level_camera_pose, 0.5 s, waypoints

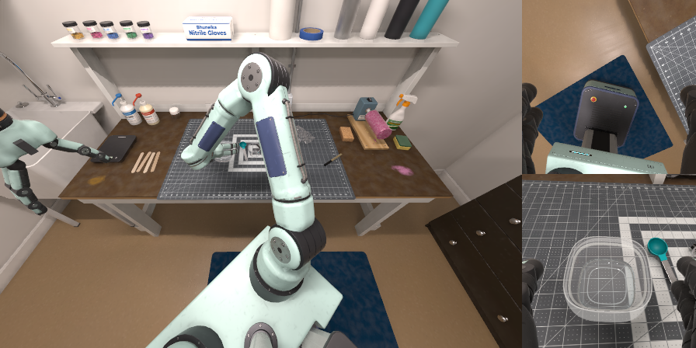R -214 625 656, 6 60 79, 100 0 -8, 150, tips 0 -86 179, 15 86 179, -15 86 179. L -519 388 281, 0 100 0, 45 0 89, 152, tips 0 92 177, 15 -91 178, -15 -91 178. Camera 1506, 0 79 61, 100 0 0
R446656414506560579600500492150t500500500i500500500m500500500 L370597320500600500545500589152t500500500i500500500m500500500

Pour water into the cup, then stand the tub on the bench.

R447666422506560580600500493140t500505498i500493499m500493499
